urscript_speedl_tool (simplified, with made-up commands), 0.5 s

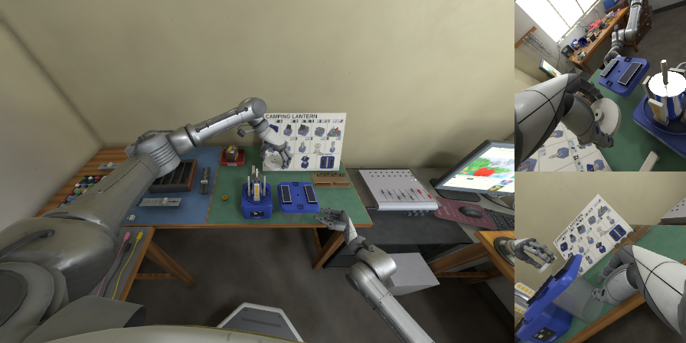R 244 612 351, -87 21 45, 47 0 89, 4, tips 16 36 134, 17 65 136, 7 47 80, -11 44 72. L 69 494 532, 2 100 0, -92 2 39, 78, tips 11 -3 134, 26 -96 136, 7 -98 135, -11 -47 60. Base. Head 8 46. Camera 684, 0 72 69, 100 0 0

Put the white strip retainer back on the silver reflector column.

right: speedl(in_tool([0.001, -0.001, 0.000, 0.00, 0.00, 0.00]), a=5)
right: rq_move(246)
right: set_thumb([0.000, 0.000, 0.000])
right: set_index([0.000, 0.000, 0.000])
right: set_middle([0.000, 0.000, 0.000])
right: set_ring([0.000, 0.000, 0.000])
left: speedl(in_tool([0.146, 0.026, -0.187, 0.00, 0.00, 0.00]), a=5)
left: rq_move(99)
left: set_thumb([0.000, 0.000, 0.000])
left: set_index([0.000, 0.000, 0.000])
left: set_middle([0.000, 0.000, 0.000])
left: set_ring([0.000, 0.000, 0.000])
set_base([0.000, 0.000, 0.000])
set_head([0.00, 0.00])
